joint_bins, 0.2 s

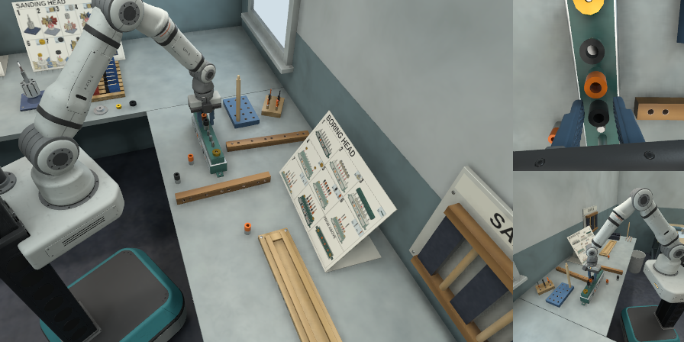R joints 0 39 106 0 35 117, 584 1 107, 0 0 -100, 90 -45 0, 32. Torso joints 552. Base. Camera -95 -858 1019, 51 45 -73, 69 -72 4

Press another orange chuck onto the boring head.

129 117 132 128 135 127 75 128 128 128 128
